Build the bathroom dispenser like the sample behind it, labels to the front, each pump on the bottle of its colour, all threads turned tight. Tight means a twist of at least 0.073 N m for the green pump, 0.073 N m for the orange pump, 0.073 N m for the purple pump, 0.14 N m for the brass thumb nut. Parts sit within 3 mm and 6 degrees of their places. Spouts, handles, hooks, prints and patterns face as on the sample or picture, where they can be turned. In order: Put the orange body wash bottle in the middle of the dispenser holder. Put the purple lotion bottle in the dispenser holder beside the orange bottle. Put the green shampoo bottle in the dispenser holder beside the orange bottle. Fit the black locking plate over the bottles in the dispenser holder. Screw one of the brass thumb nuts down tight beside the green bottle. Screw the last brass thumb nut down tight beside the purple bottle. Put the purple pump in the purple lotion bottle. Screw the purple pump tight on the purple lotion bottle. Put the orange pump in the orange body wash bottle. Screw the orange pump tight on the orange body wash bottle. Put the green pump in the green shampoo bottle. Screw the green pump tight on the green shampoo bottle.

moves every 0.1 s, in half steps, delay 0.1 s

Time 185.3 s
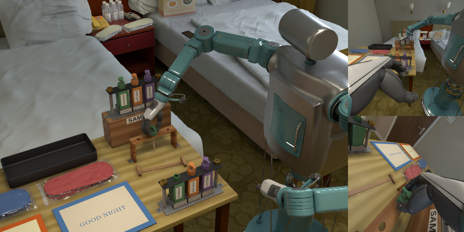C534 R478769629500600500422500438024t516528624i524566625m506567625e536698700 L580737499538577552580500441058t515490624i524417625m507417625e649706475

Rt501515496i499491498m500492498
Rt501517495i498490498m500491498
hold
Rt501516495m500492497
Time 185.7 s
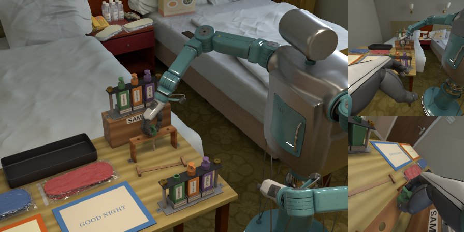C534 R478769629500600500422500438024t515528624i524566626m506567625e536698700 L580737499538577552580500441058t515490624i524417625m507417625e648706475

R500498500t501513497i499492498m500494498
R500484500t501512497i499493498
R500464500t501511497m500495498
R498436502t501510497i499494498
